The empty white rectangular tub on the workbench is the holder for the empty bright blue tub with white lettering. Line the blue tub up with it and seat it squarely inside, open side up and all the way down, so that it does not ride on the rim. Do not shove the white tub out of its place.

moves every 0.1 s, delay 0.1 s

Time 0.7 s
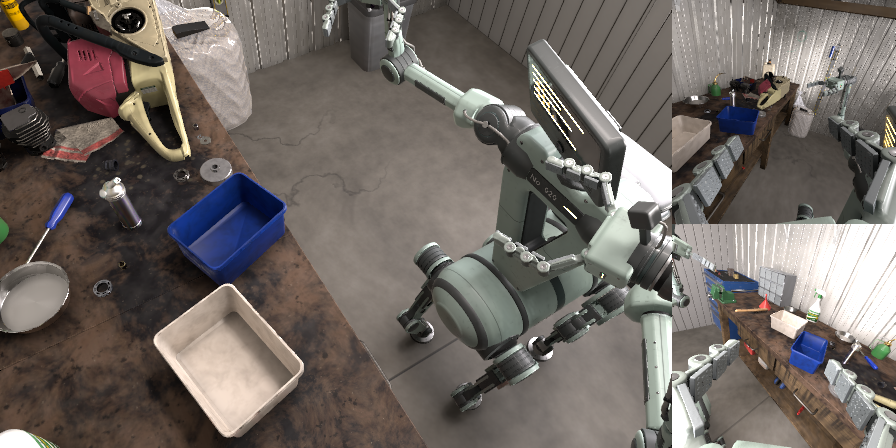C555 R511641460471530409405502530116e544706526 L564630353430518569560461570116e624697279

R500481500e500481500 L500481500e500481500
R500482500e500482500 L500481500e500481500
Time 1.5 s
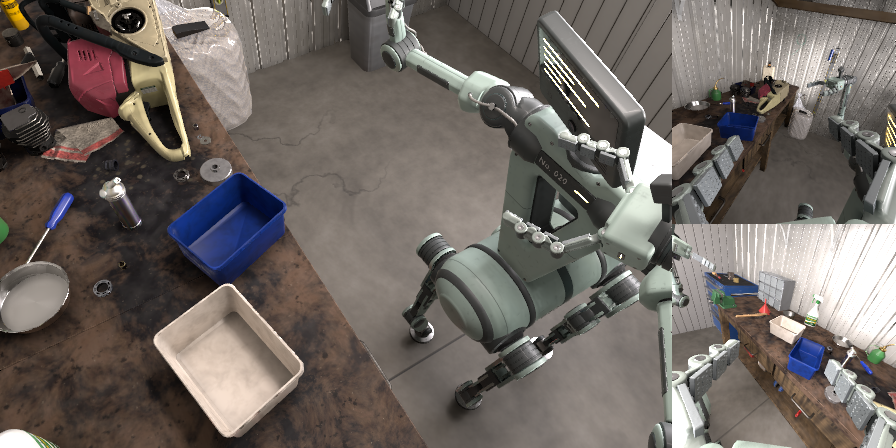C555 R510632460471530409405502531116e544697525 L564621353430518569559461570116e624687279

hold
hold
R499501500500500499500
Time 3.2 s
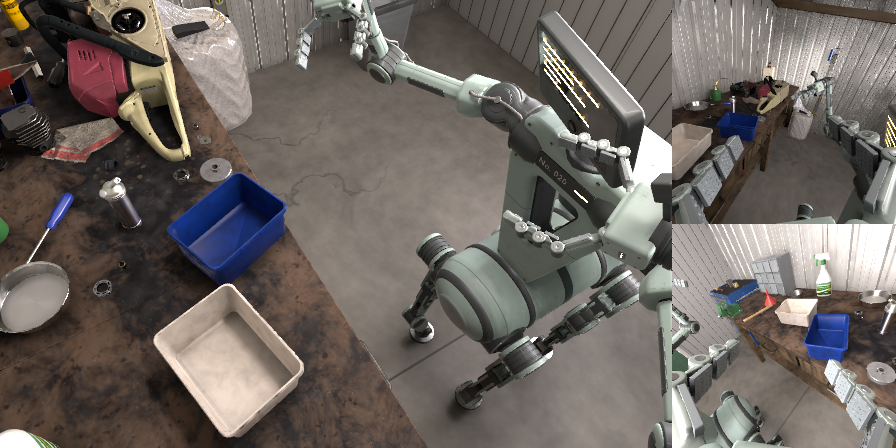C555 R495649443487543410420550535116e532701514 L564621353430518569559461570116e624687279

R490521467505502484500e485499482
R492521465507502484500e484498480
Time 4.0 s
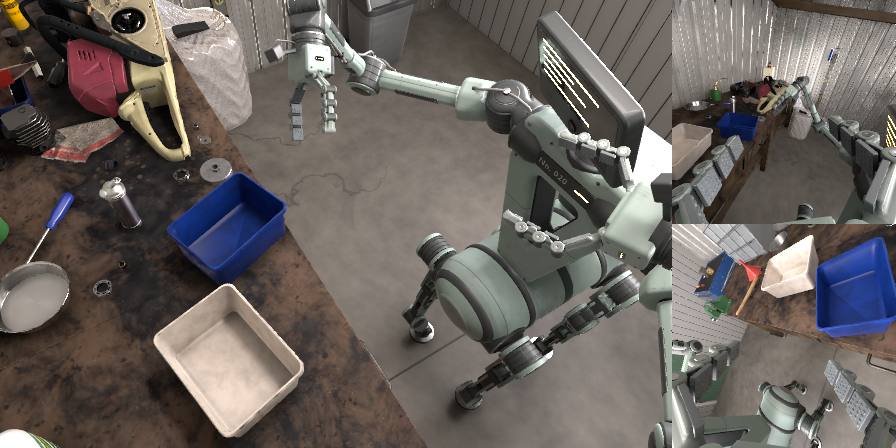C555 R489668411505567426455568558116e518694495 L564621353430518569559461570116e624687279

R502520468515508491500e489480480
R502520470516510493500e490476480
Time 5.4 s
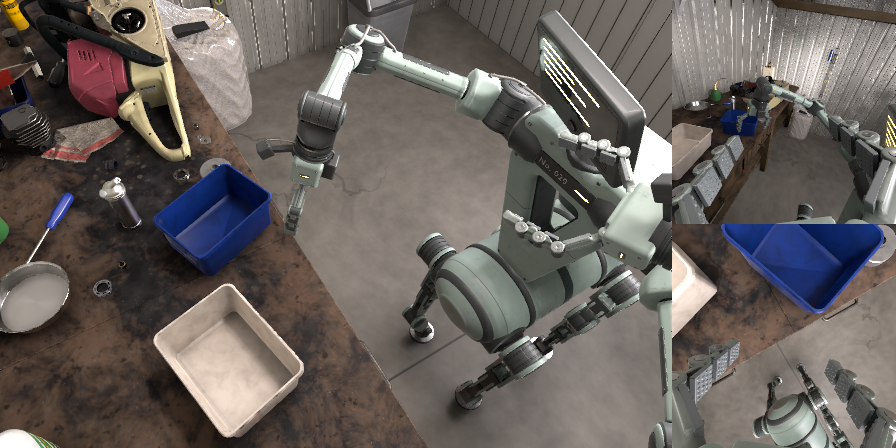C555 R481689392477597502527504596116e515654469 L564621353430518569560461570116e624687279

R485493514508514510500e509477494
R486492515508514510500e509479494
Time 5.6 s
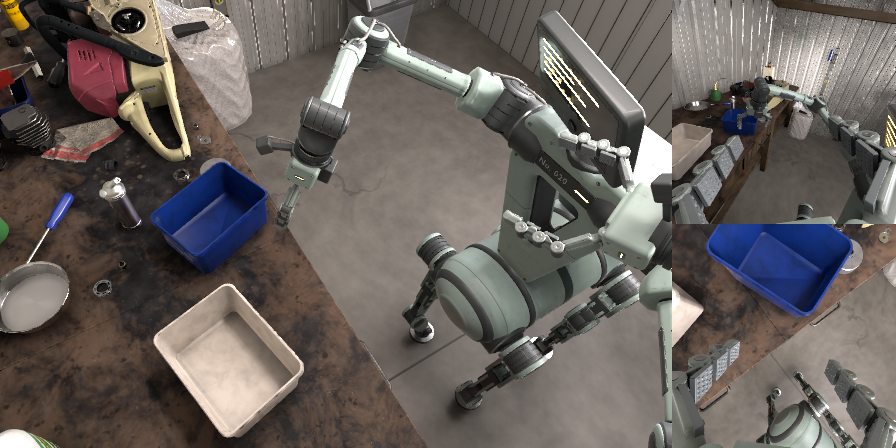C555 R478688395470595512538500593116e517648468 L564621353430518569560461570116e624687279

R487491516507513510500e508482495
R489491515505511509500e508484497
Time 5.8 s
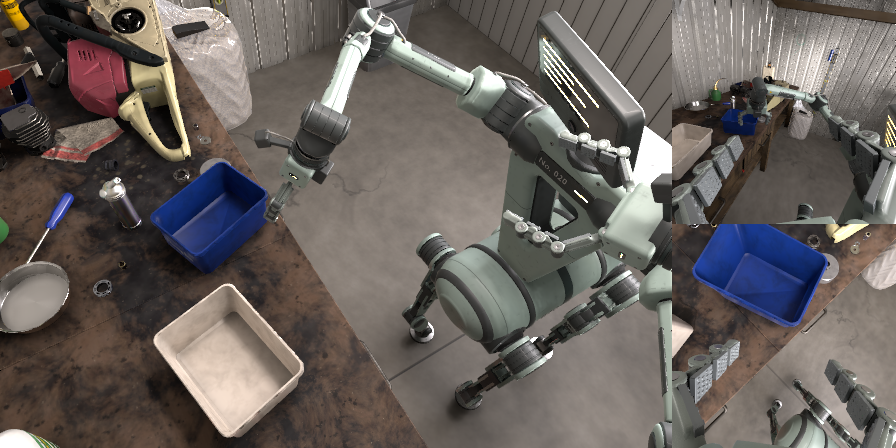C555 R475686399465591521548498588116e518644467 L564621353430518569560461570116e624687279

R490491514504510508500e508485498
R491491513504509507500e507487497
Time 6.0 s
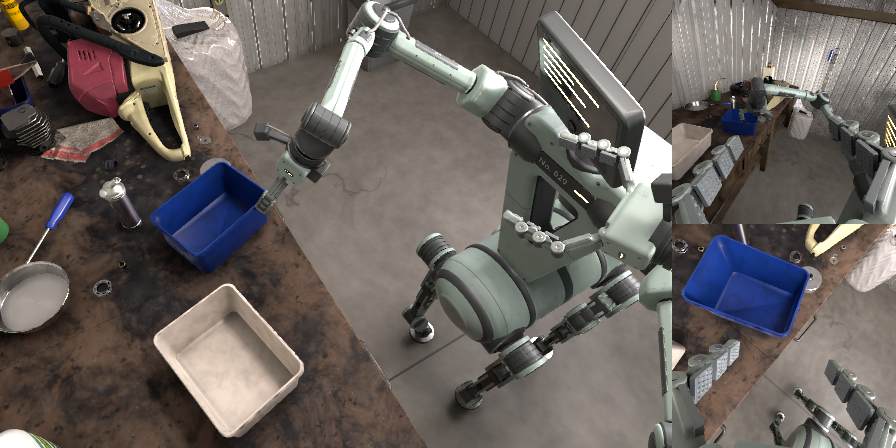C555 R472684402461588527555498584116e520641466 L564621353430518569560461570116e624687279

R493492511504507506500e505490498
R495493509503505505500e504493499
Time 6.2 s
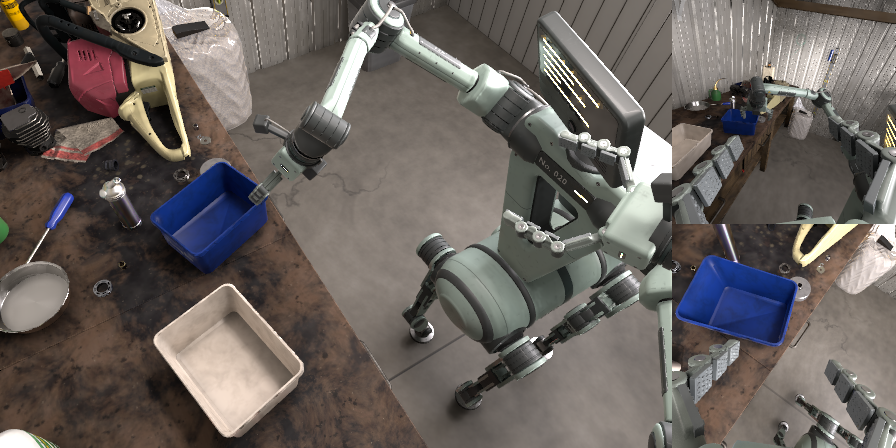C555 R470682405459585533561499580116e521639466 L564621353430518569560461570116e624687279

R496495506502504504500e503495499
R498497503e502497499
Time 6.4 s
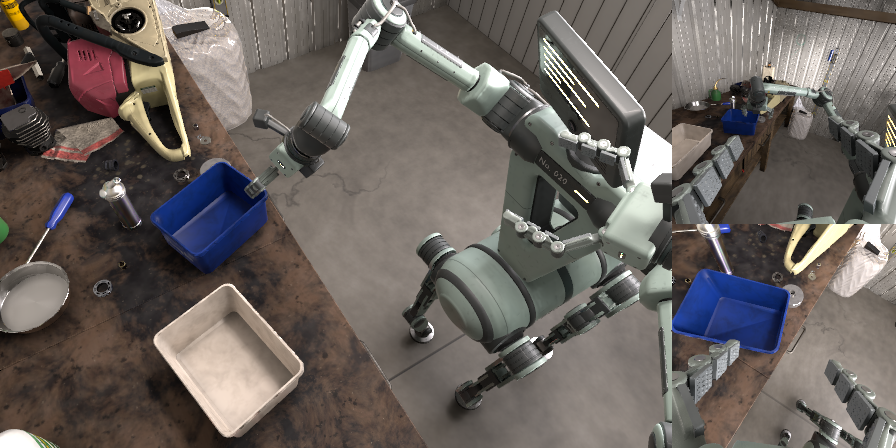C555 R469681407457583536563500577116e522637466 L564621353430518569560461570116e624687279

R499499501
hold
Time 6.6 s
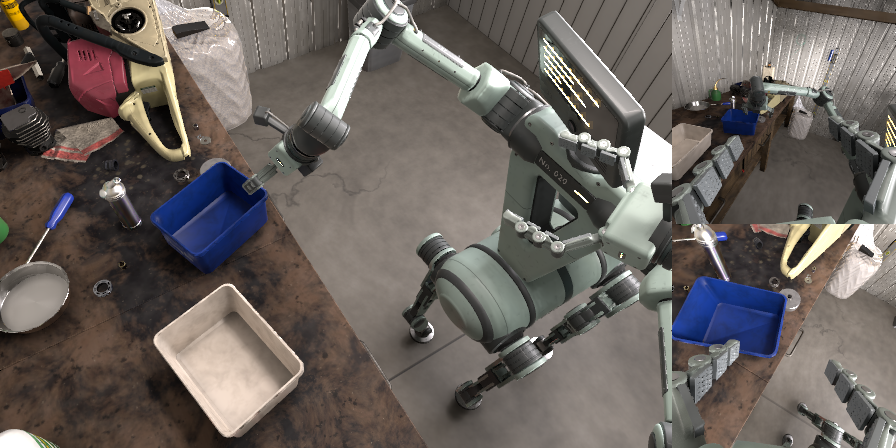C555 R469680407456582537564500577116e522637465 L564621353430518569560461570116e624687279

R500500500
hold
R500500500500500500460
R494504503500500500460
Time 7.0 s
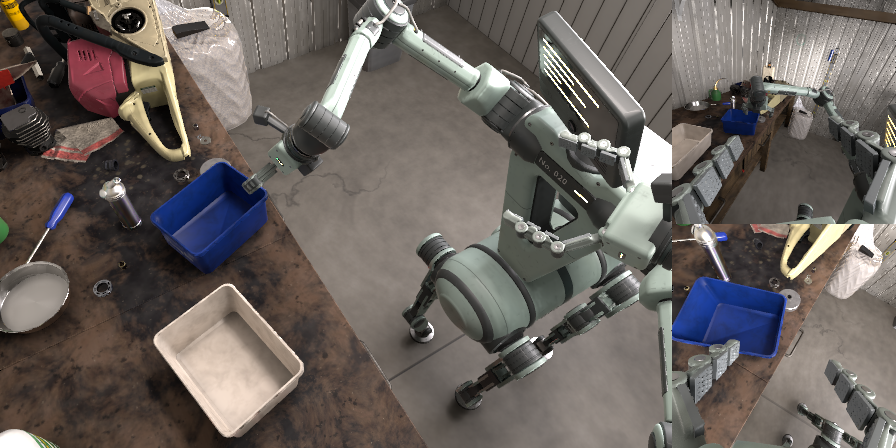C555 R469680407456582537564500577116e522637466 L564621353430518569560461570116e624687279

R486508508500500500460
R478514512
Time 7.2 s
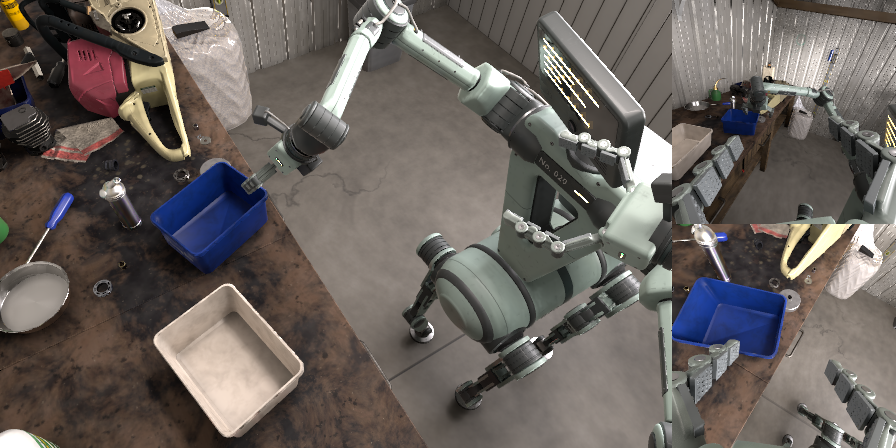C555 R467681408456582537564500577116e522638466 L564621353430518569560461570116e624687279

R473518515
R477520512500500501460
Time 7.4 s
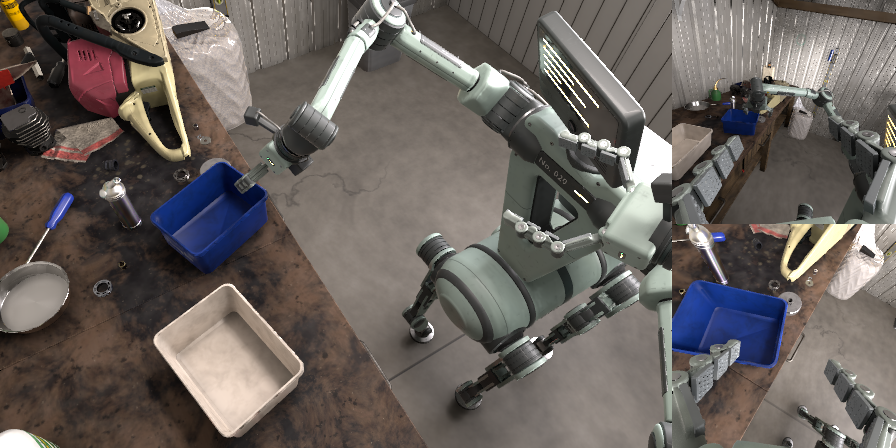C555 R462684411457582537564500577107e520641468 L564621353430518569560461570116e624687279

R486521507500499501460
R495519503500499501460
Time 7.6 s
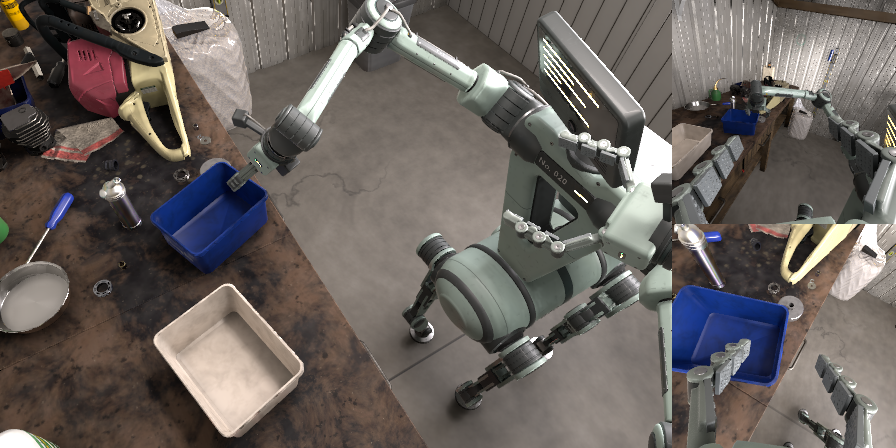C555 R457689414456582537564500577080e519643469 L564621353430518569559461570116e624687279

R499516501500500500460
R500509500500500500460
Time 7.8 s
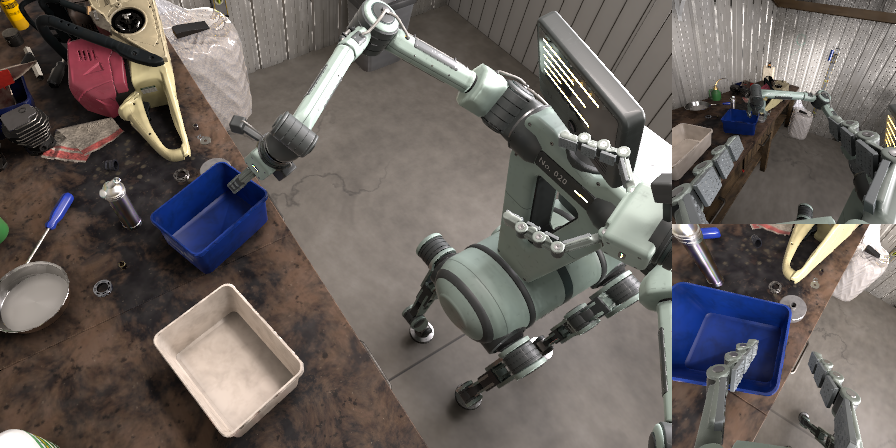C555 R456693414456582537564500577074e518645469 L564621353430518569560461570116e624687279

R500504500500500500460
R500501500499500500471
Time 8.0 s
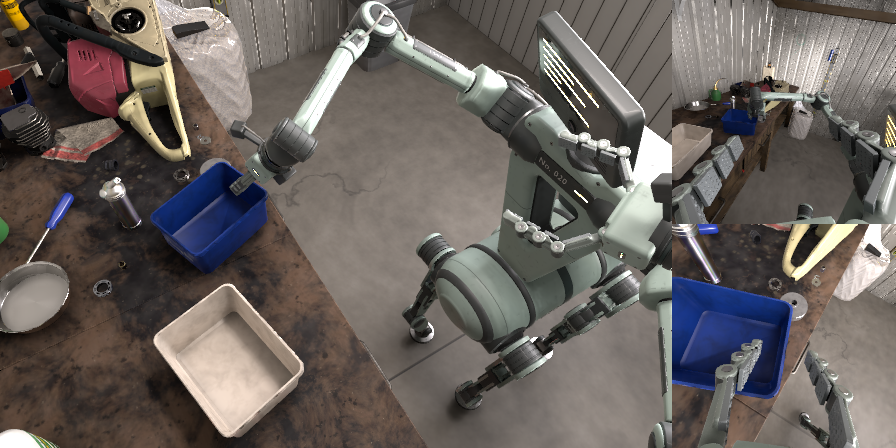C555 R456695414456582537564500577053e518645470 L564621353430518569560461570116e624687279

R500500500499500500460
R500499500500500500464
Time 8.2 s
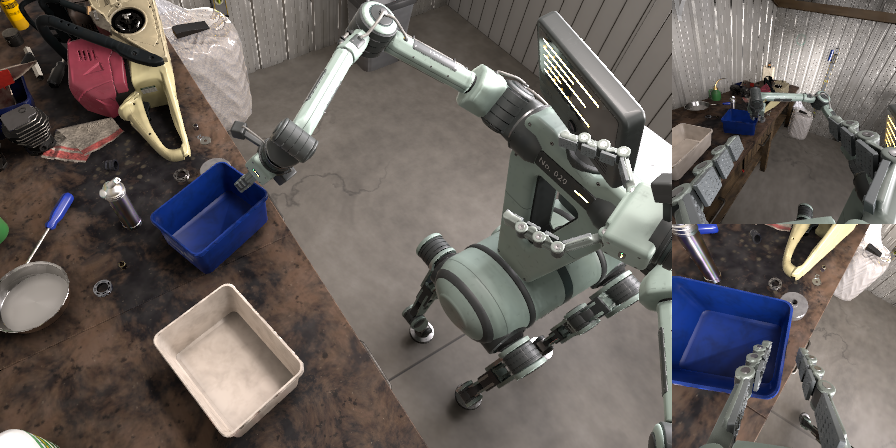C555 R456695414456582536564500577035e518645470 L564621353430518569560461570116e624687279

hold
R500500500
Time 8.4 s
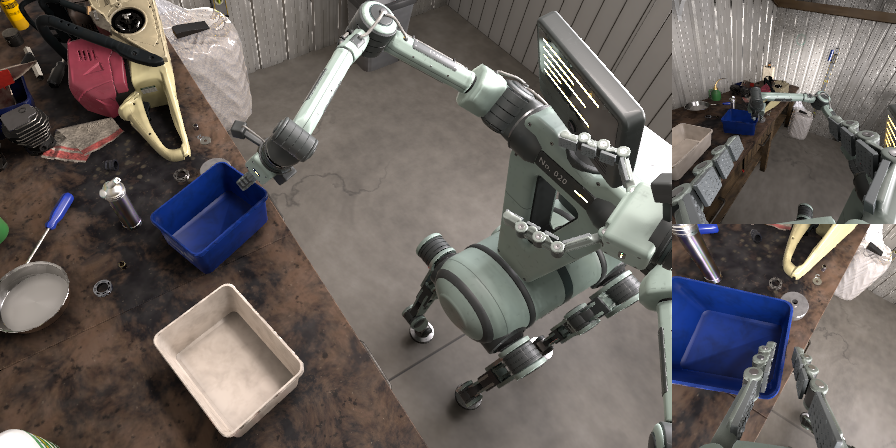C555 R456695414456582536564500577014e518645470 L564621353430518569560461570116e624687279

hold
hold
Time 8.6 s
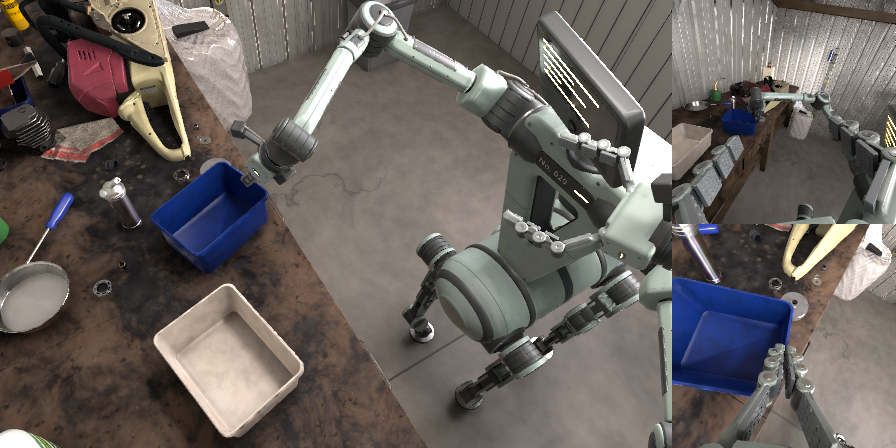C555 R456695414456582536564500577002e518645470 L564621353430518569560461570116e624687279

hold
hold
R500489500498500502500
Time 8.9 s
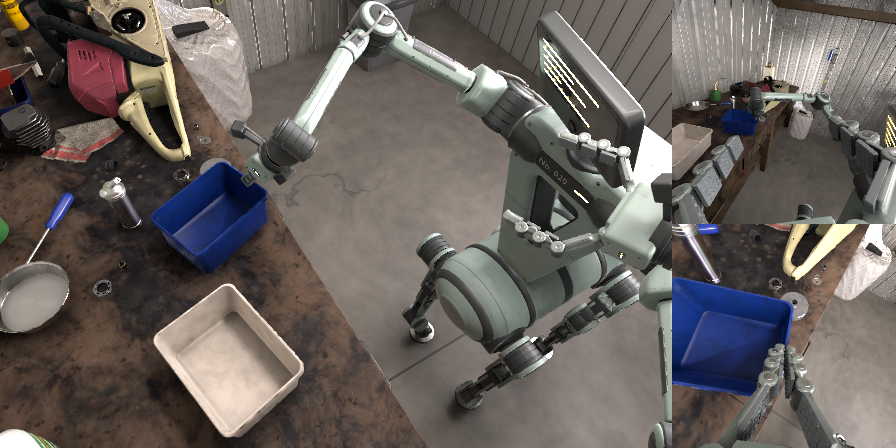C555 R456695414456582536564500577002e518645470 L564621353430518569560461570116e624687279

R501476500496500504500
R501462499496499503500e509485504
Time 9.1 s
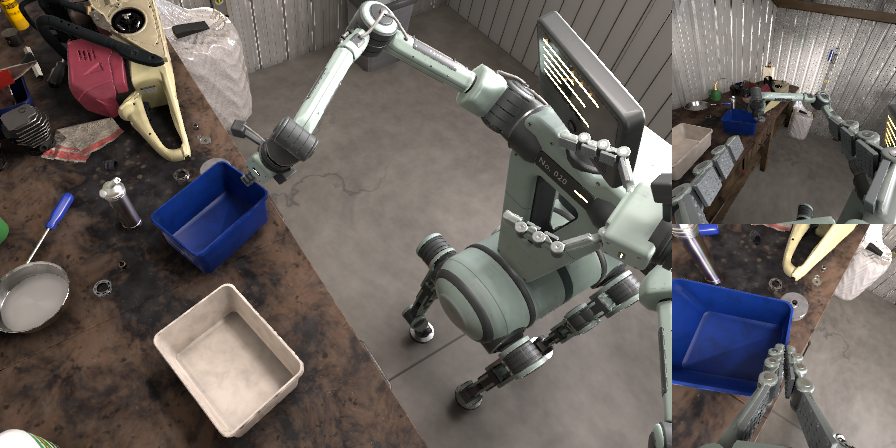C555 R456692414454582535564503577002e519644472 L564621353430518569560461570116e624687279

R500454496498497501500e510482498
R498454491499491501500e508484496
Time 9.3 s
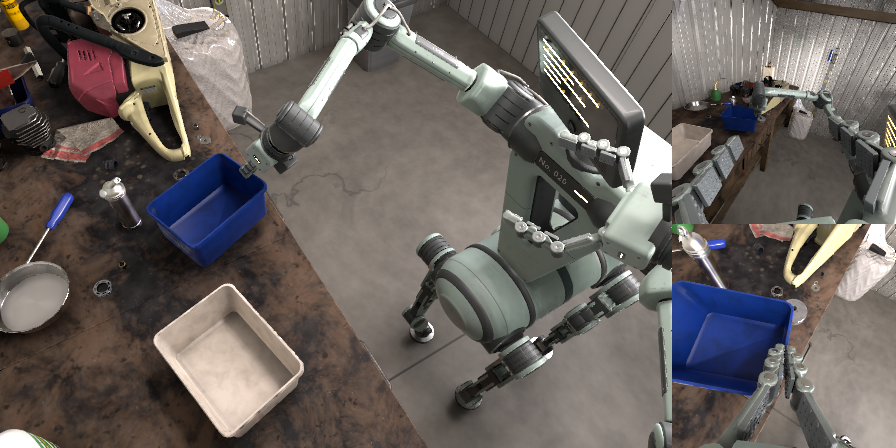C555 R456683414453582532563506578002e522640471 L564621353430518569560461570116e624687279

R497460486500485501500
R496470481500483501500
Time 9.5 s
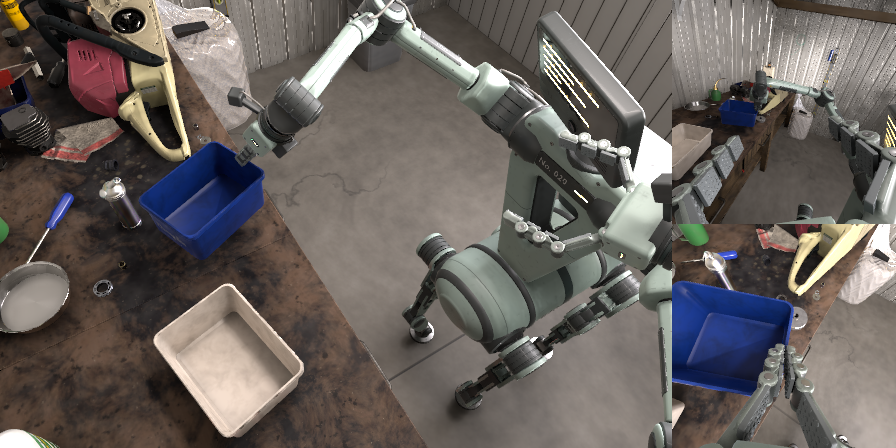C555 R456673412450582527556507583002e523637470 L564621353430518569560461570116e624687279

R495480477500482501500
R494489476500482501500
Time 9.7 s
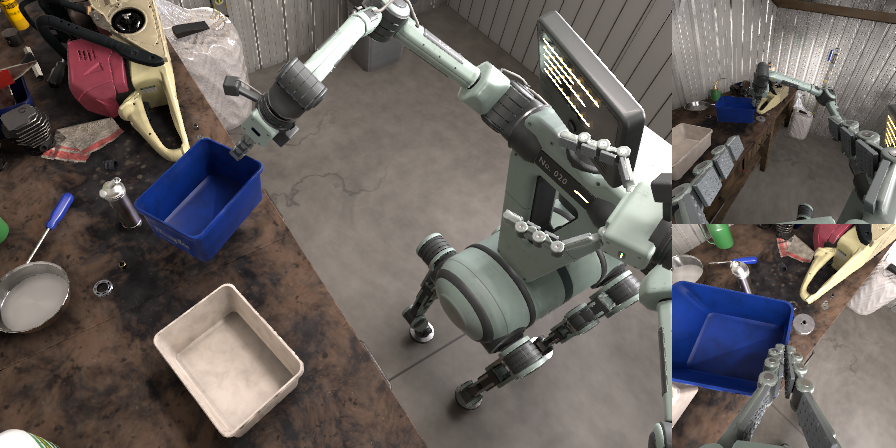C555 R455667407447582520544507590002e523636469 L564621353430518569560461570116e624687279

R494494477500482500500
R493497476500481500500
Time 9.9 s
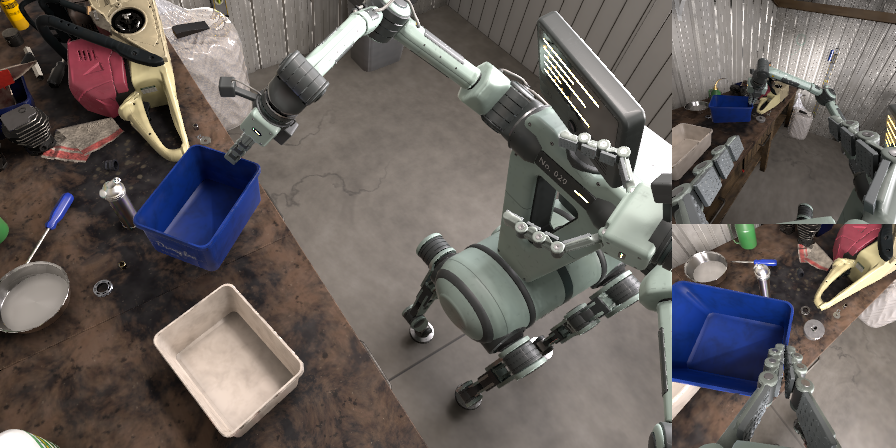C555 R454665402444582513531506595002e523636468 L564621353430518569560461570116e624687279

R492498476500482501500
R492499476499482501500
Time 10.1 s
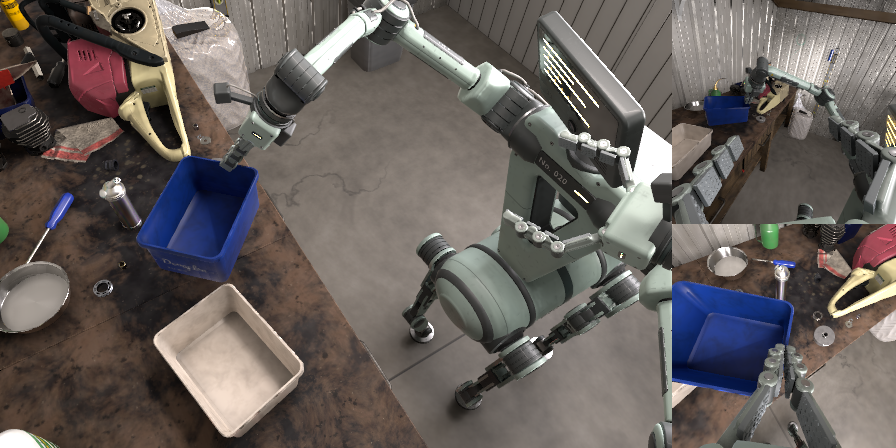C555 R452664396443582505517506598002e522637467 L564621353430518569560461570116e624687279

R492500475499482500500
R492500474499482500500
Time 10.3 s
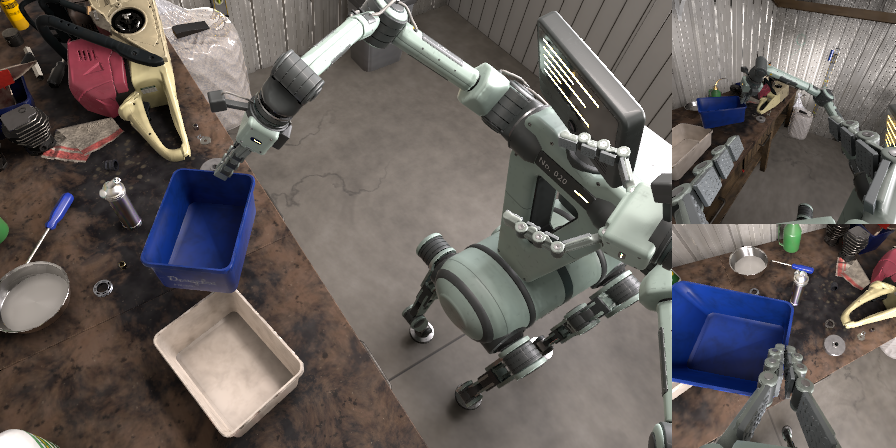C555 R450664391443582497503506600002e521639465 L564621353430518569560461570116e624687279

R492500473500482501500
R491500471500481501500
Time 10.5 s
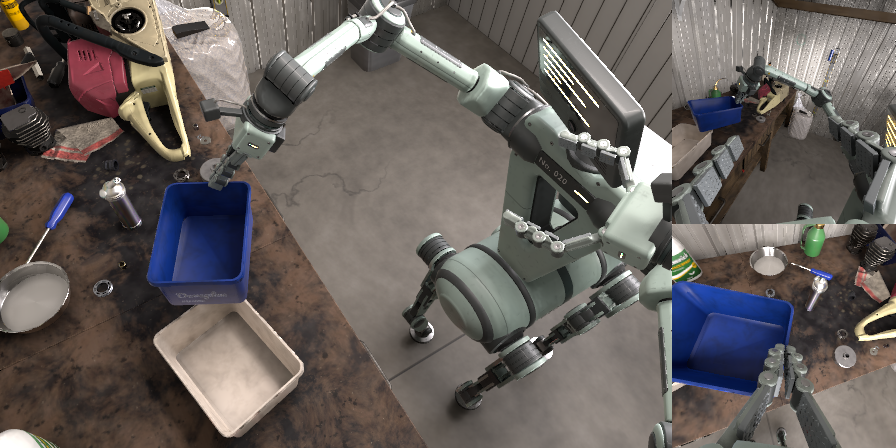C555 R448664385444582489489506599002e520640463 L564621353430518569559461570116e624687279

R491500470499482500500
R492500467499482500500
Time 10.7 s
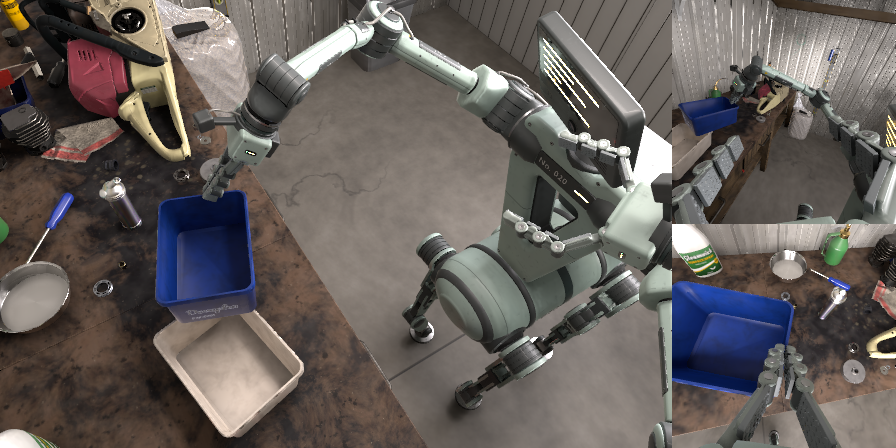C555 R446664378446582481475506597002e519642459 L564621353430518569559461570116e624687279

R492500465500482501500
R493500462500482501500
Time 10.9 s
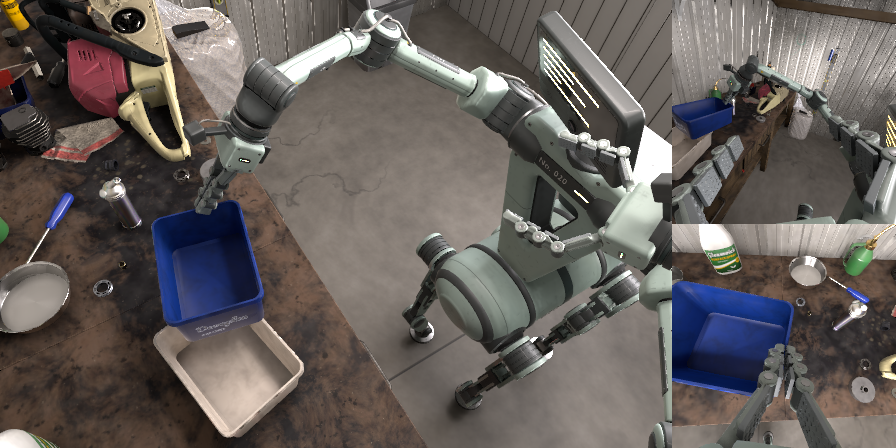C555 R444664371450582473462507592002e518643453 L564621353430518569559461570116e624687279

R494500459499482501500
R495501456499483501500
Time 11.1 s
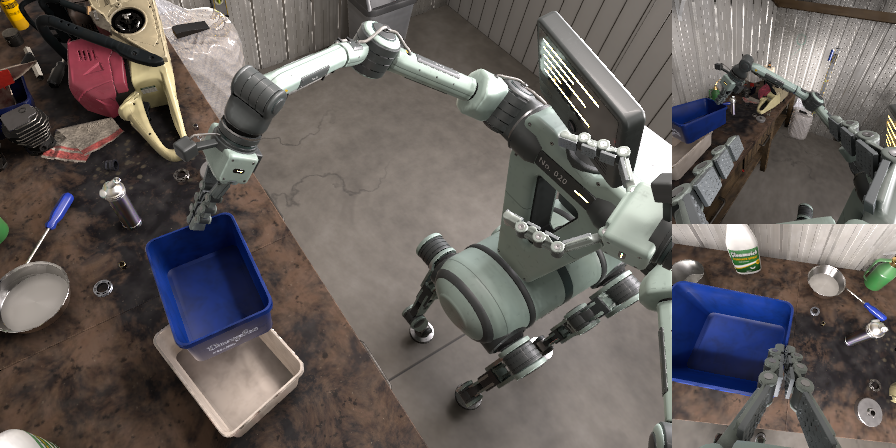C555 R443664362454582467449506586002e518645444 L564621353430518569559461570116e624687279

R497503456500485501500
R500506464500490501500
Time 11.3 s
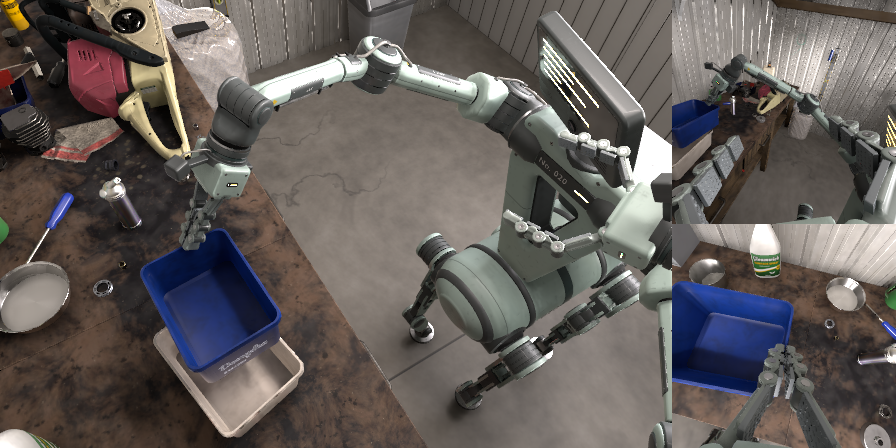C555 R442665352459582461438507579002e520647432 L564621353430518569559461570116e624687279

R501508476499495501500
R501506489
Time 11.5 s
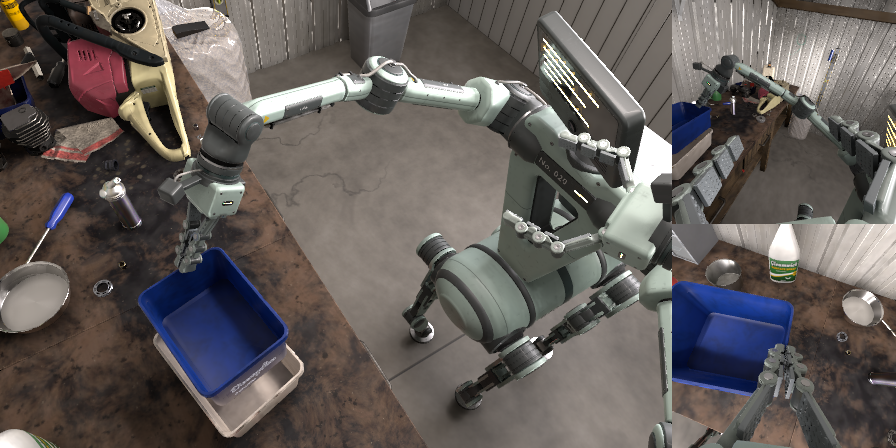C555 R442667345461582458434506574002e521648426 L564621353430518569559461570116e624687279

R500504496500499500500
hold
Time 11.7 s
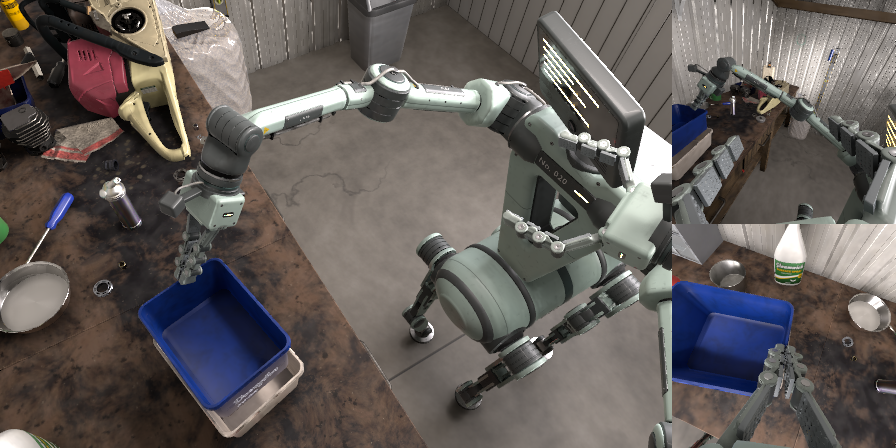C555 R442668343461582457433506574002e521649426 L564621353430518569559461570116e624687279

hold
hold
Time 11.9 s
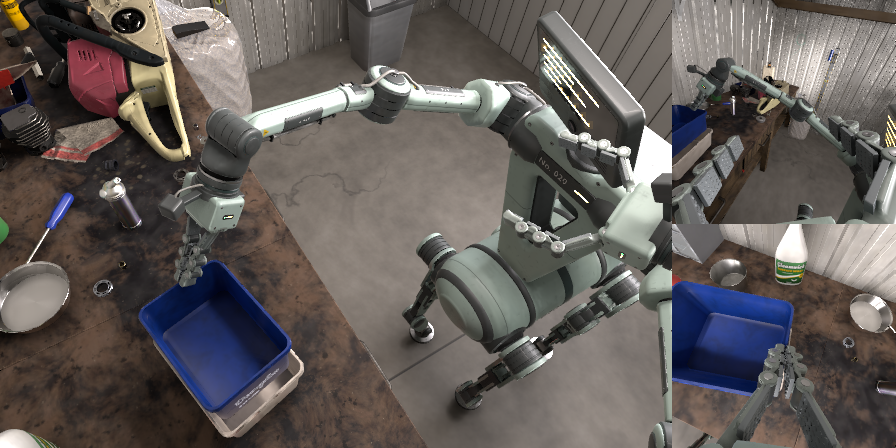C555 R442668343461582458432506573002e522649425 L564621353430518569560461570116e624687279

hold
hold
R500505501499500500500
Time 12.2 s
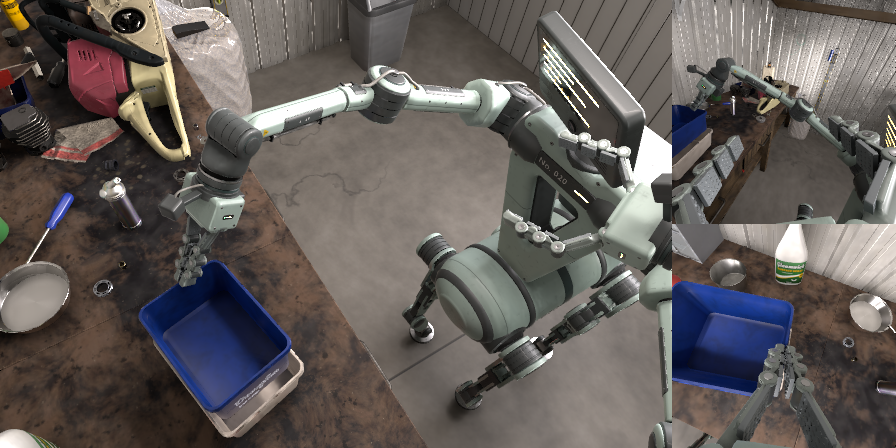C555 R442668343461582458432506574002e522649425 L564621353430518569560461570116e624687279

R501511502499499500500
R500516502
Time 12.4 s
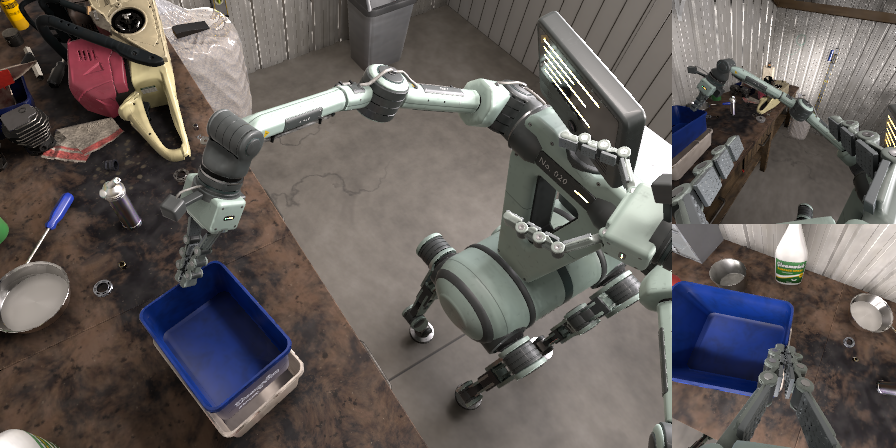C555 R442671343461582457432506573002e520650429 L564621353430518569560461570116e624687279

R500519500
R500524500
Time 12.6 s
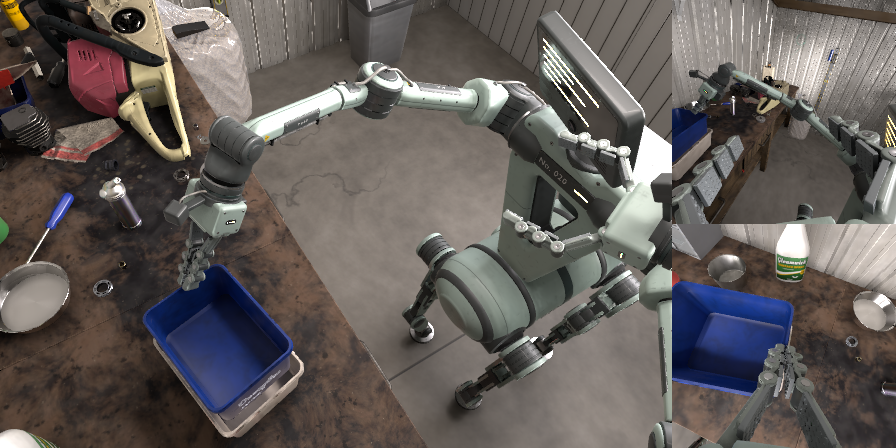C555 R442675344462582457432507573002e518652431 L564621353430518569560461570116e624687279

R500529500
R501530500501500500500
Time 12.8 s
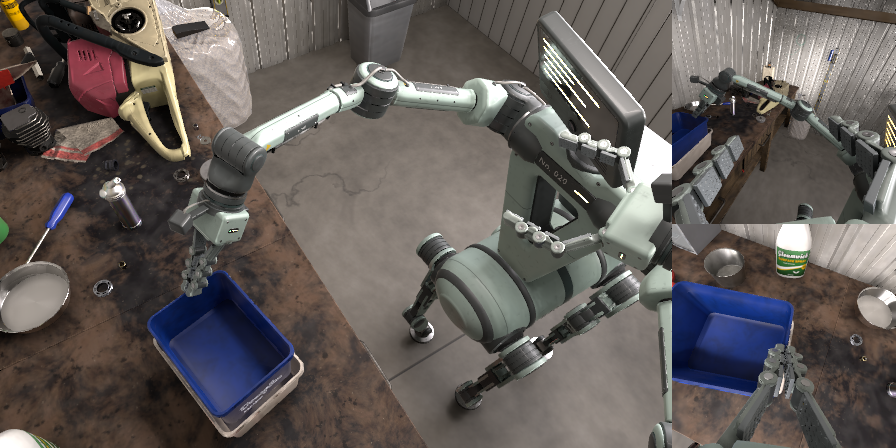C555 R442681344461582457432506573002e516655434 L564621353430518569560461570116e624687279

R502526498502500501500e497506508
R502520498
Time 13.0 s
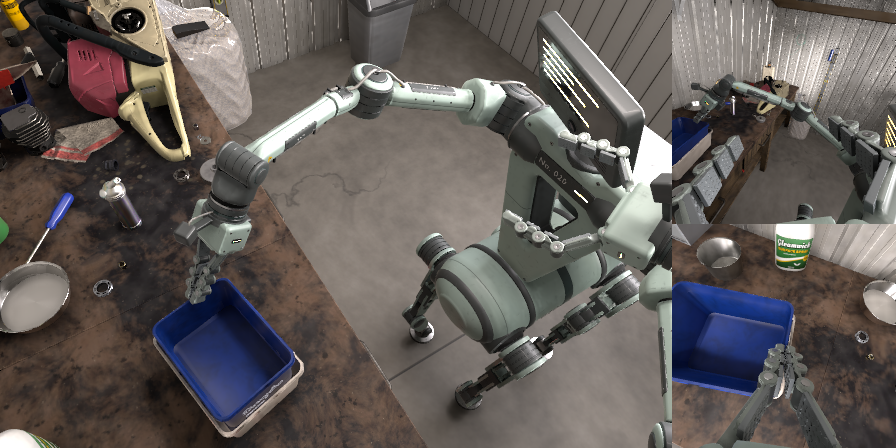C555 R442687343461582458432505573002e515656436 L564621353430518569560461570116e624687279

R501513500500500501500
R500508501
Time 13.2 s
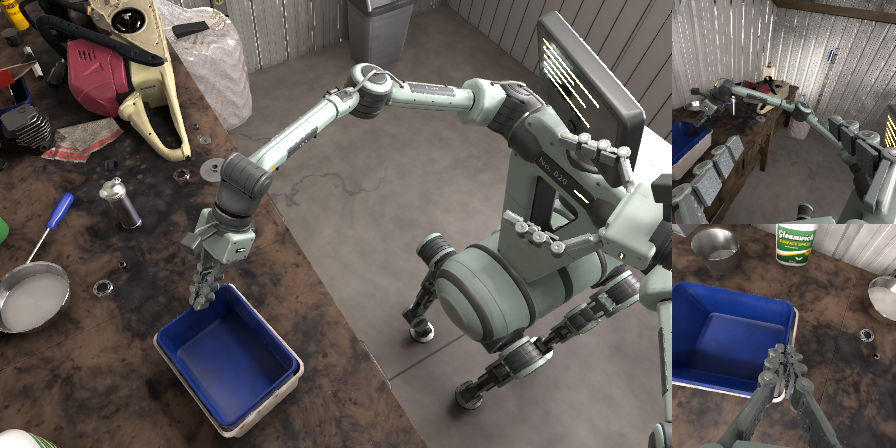C555 R443691343460582458432504573002e515657437 L564621353430518569560461570116e624687279

R500505500
hold
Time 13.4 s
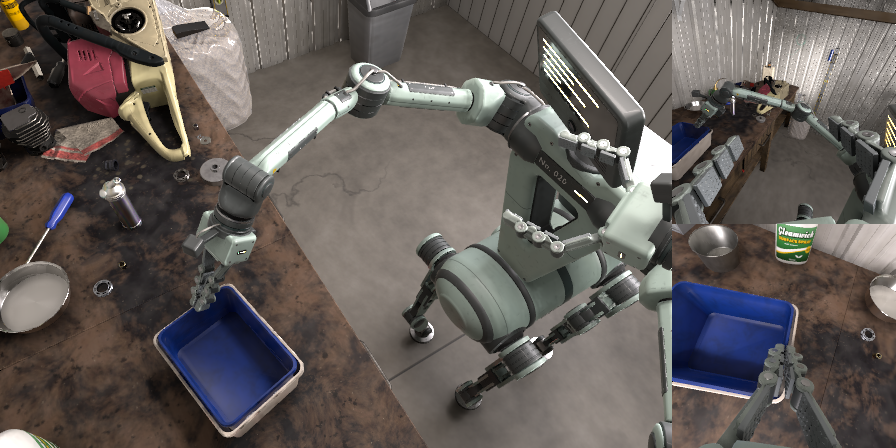C555 R443692343460582458432504573002e514658438 L564621353430518569560461570116e624687279

hold
hold
R500500500501500500510
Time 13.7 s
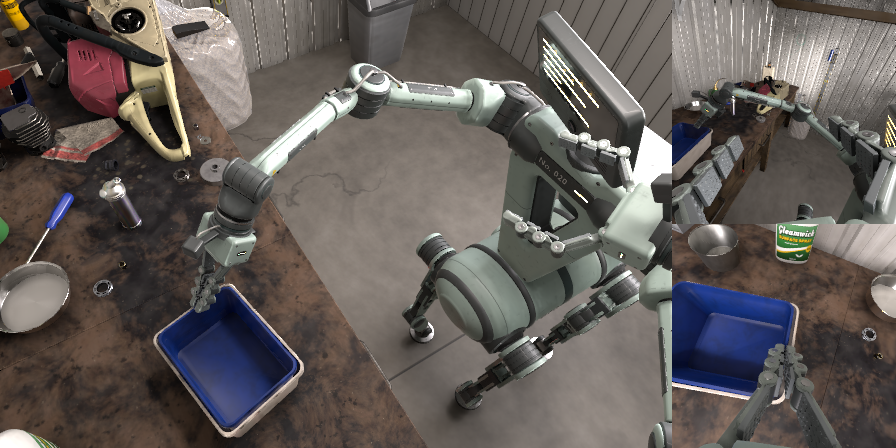C555 R443692343460582458432504573002e514658438 L564621353430518569560461570116e624687279

R500500500501500500508
hold
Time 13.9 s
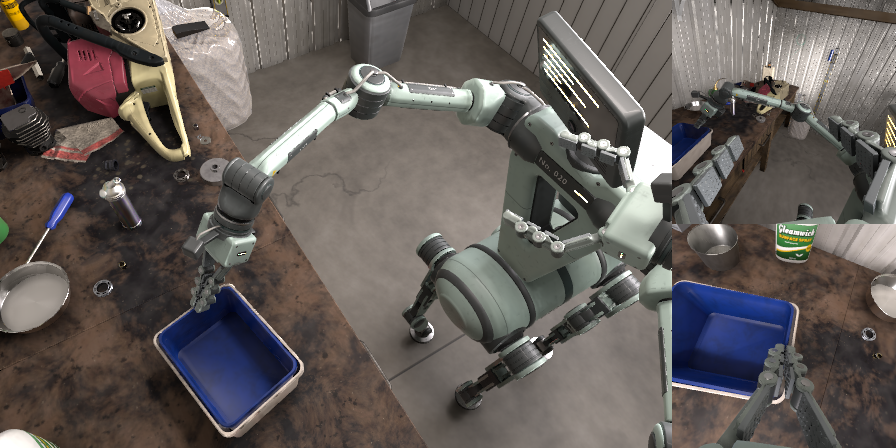C555 R443692343460582459432503573003e515657437 L564621353430518569560461570116e624687279

hold
hold
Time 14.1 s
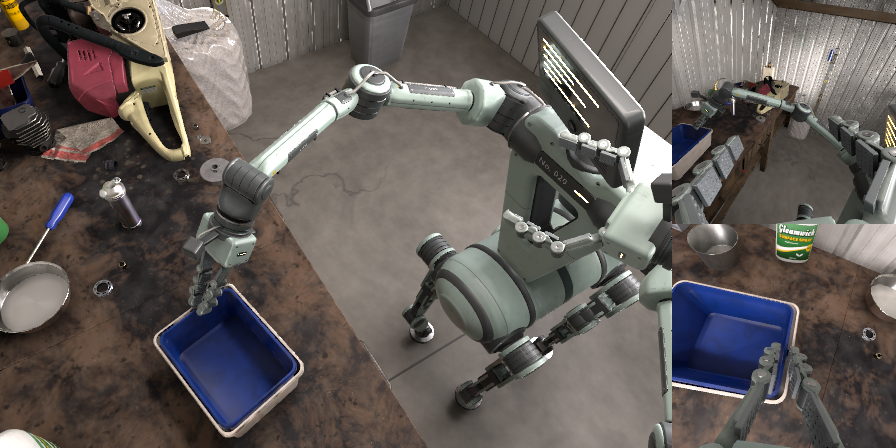C555 R443692343460582459432503573014e514657437 L564621353430518569560461570116e624687279

hold
R500493500500500500540
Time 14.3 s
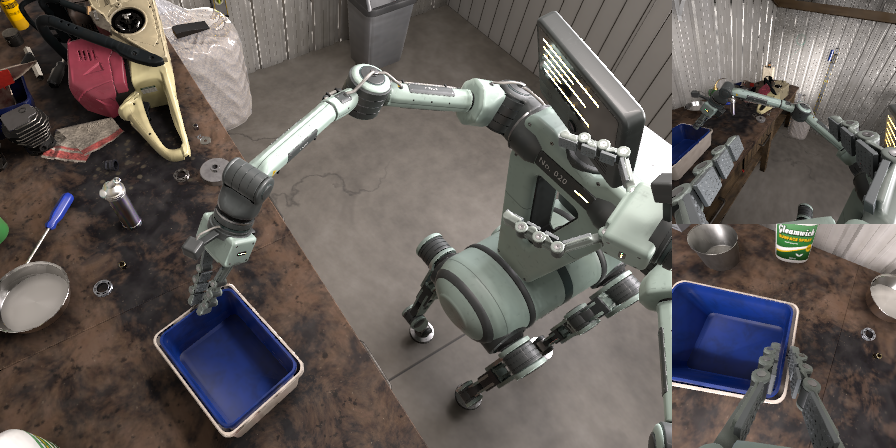C555 R443692343460582459432503573014e514657437 L564621353430518569560461570116e624687279

R500481500500500500540
R505468502500500500540
